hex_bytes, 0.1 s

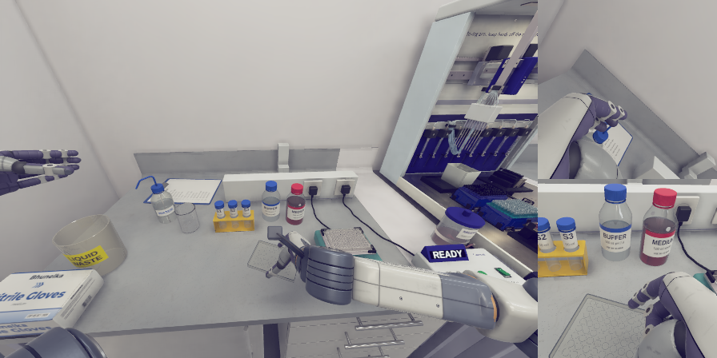R 20 430 309, -51 84 18, 34 0 94, 55, tips 15 -1 125, 15 94 126, 6 44 64, -10 41 57, -21 40 52. L -413 158 335, 74 24 62, 65 -7 -75, 96, tips 15 12 123, 21 -106 124, 4 -106 125, -13 -107 122, -28 -104 102. Base. Camera 528, 0 51 86, 100 0 0

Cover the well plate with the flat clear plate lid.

7598C876A8317FB7AF94080080080080080080080080D7EC7F480D7F1800800800800800800800800800000800800800800800800800800800800800800800800800800800800
